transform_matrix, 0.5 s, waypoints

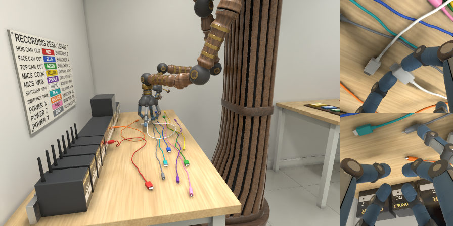R 479 -361 129, 42 0 -91, 77 52 36, 33, tips 0 -26 179, 26 0 179, 0 26 179, -26 0 179. L 487 -180 44, 0 0 -100, -97 23 0, 17, tips 0 24 162, 118 0 176, 0 -12 162, -129 0 171. Base. Camera 535 1170 436, -14 -96 -25, -99 15 -3
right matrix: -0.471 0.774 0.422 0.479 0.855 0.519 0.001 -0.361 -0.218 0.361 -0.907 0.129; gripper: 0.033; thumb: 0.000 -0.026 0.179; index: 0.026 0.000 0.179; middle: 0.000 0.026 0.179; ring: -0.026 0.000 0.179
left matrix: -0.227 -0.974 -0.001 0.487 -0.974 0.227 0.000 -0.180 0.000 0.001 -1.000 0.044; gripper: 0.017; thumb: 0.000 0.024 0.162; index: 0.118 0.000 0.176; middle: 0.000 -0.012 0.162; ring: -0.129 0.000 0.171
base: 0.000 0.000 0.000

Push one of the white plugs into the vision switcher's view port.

right matrix: -0.491 0.764 0.420 0.431 0.841 0.541 -0.002 -0.365 -0.229 0.352 -0.908 0.121; thumb: 0.000 -0.027 0.179; index: 0.027 0.000 0.179
left matrix: -0.026 -0.978 -0.206 0.495 -0.986 0.058 -0.154 -0.178 0.163 0.199 -0.966 0.072; gripper: 0.001; thumb: 0.000 0.018 0.159; index: 0.117 0.000 0.177; middle: 0.000 -0.004 0.156
